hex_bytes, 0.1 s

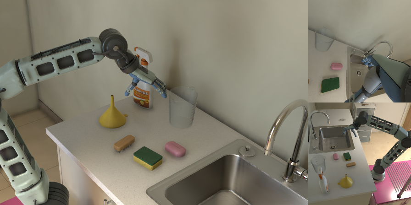R -3 689 1172, -1 100 0, 99 1 11, 81, tips 13 -20 98, 18 98 98, 4 99 99, -11 102 95, -24 97 79. Camera 989, 2 52 85, 100 -4 0

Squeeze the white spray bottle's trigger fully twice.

92486B7FE7F77FD8D3000800800800800800800800800800800800800800800800
